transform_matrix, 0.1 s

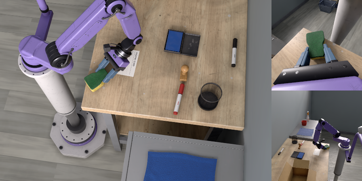R 257 -6 906, -57 -54 -62, -69 73 -1, 46. Camera 526 -627 2242, -8 39 -92, 99 14 -3
matrix: -0.456 -0.687 -0.566 0.257 -0.424 0.727 -0.540 -0.006 0.782 -0.006 -0.623 0.906; gripper: 0.046

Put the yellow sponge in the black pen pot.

matrix: -0.527 -0.659 -0.536 0.272 -0.418 0.750 -0.512 -0.009 0.740 -0.045 -0.671 0.926; gripper: 0.044
